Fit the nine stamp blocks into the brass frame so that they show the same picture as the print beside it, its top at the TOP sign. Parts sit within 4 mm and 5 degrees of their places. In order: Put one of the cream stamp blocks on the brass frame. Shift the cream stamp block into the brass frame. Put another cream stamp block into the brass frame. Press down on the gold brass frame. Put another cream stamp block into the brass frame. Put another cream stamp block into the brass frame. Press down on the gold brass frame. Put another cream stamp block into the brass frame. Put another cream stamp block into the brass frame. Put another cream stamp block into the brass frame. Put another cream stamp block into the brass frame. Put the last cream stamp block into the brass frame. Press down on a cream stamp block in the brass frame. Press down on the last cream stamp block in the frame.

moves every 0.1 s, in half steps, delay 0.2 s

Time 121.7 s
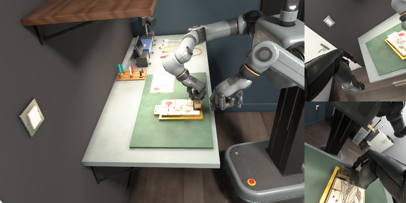C537 R534685503500600501595500469012t516526623i525564625m506545564r486543556e546642586 L549643431500600500599500512045t517496624i527411625m506457575r487460566e647639403

R498510501
R500510500
R500510500
R500510500500502500500
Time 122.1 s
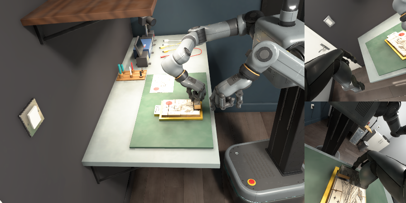C537 R533687503503600499594497465012t516526623i525564625m506545564r486543556e546644587 L549642431500600500599500512045t517496624i527411625m506457575r487460566e647639403

R497508499
R495508498
R495510498
R496510497
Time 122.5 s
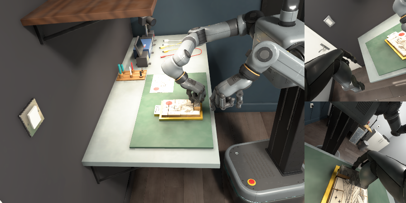C537 R533688503503600499593496465012t516526623i525564625m506545564r486543556e546645587 L549643431500600500599500512045t517496624i527411625m506457575r487460566e647639403

R499506498
R500504500
hold
hold
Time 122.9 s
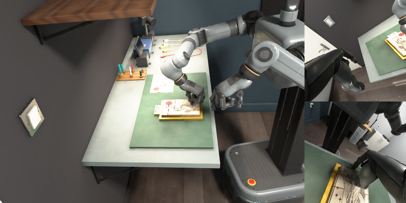C537 R532690502503600499593497465012t516526623i525565625m506545564r486543556e546646586 L549642431500600500599500512045t517496624i527411625m506457575r487460566e647639403

Rt504514497i499486496
Rt501503499i500497499
R498502501t500499500i500501500
Rt500498500i500501500
Rt500497500i500501500
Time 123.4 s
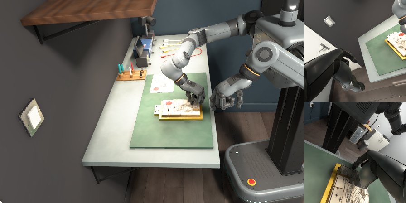C537 R532690502503600499593497465014t516525623i525567625m506545564r486543556e546646586 L549643431500600500599500512045t517496624i527411625m506457575r487460566e647639403

Rt500497500i500501499
Rt500492500i500507499m500499503r500499502
Rt500485500i501512499m500500506r500498506
Rt501481500i501512500m500500506r500498508
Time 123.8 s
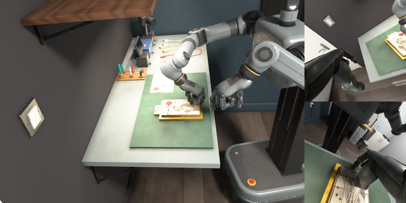C537 R532690502503600499593497465017t516523623i526569625m506544564r486542557e546646586 L549643431500600500599500512045t517496624i527411625m506457575r487460566e647639403

Rt501483500m500500506
Rt501488500m500500505r500500504
Rm500500504r500500503
Rt500497500m500500503
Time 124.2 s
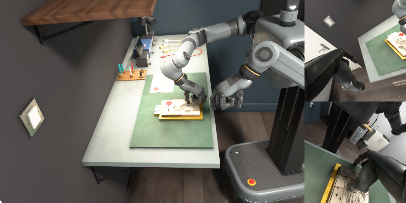C537 R532690502503600499593497465041t517505623i527581625m506544572r487540565e546646586 L549642431500600500599500512045t517496624i527411625m506457575r487460566e647639403

R500502500500498500500t500499500
R500500500t500502500
Rt500503500
R500498500t500505500
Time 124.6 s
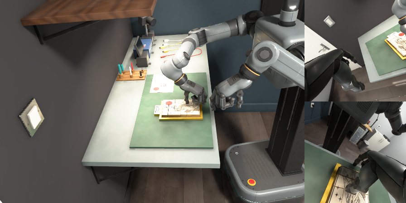C537 R532690502503600499594497465042t517504623i527581625m506544575r487540567e546645586 L549643431500600500599500512045t517496624i527411625m506457575r487460566e647639403

Rt499505501
R500494500t499505500
R500484500t500504500
R497466504500502500500t500503500e496476504
R489434510500512500500
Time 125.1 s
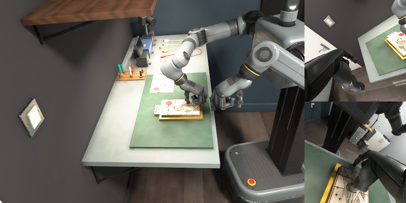C537 R532690502503600499594497465037t517508624i527581625m506544575r487540567e546645586 L549643431500600500599500512045t517496624i527411625m506457575r487460566e647639403

R477408521500528500500
R455394540501550502500
R435400559501568502500
R427426568503578501500e520456586
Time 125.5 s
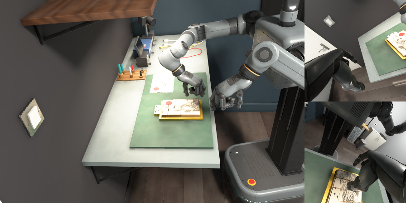C537 R528674505502600499587497451035t517511624i527581625m506544575r487540567e546636593 L549643431500600500599500512045t517496624i527411625m506457575r487460566e647639403

R426454570503582501500
R425478569503584501500
R425496569503584501500
R425500569501582502500
